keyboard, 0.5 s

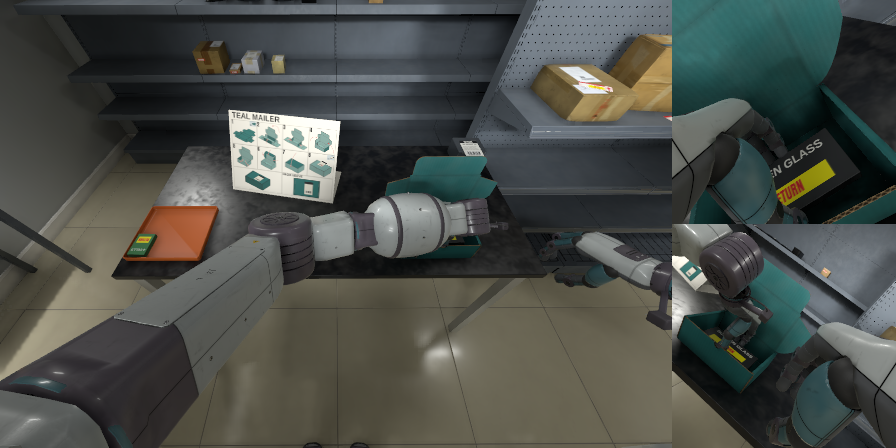R 530 546 302, -8 96 26, -26 -27 93, 36, tips 21 30 154, 30 87 155, 6 86 154. L 340 693 510, 0 100 0, 1 0 -100, 69, tips 22 -12 153, 30 -101 154, 6 -101 154. Base. Head 0 52. Camera 1473, 0 78 62, 100 0 0

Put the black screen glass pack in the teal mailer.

L> f8 x15 thumb -1 1 0
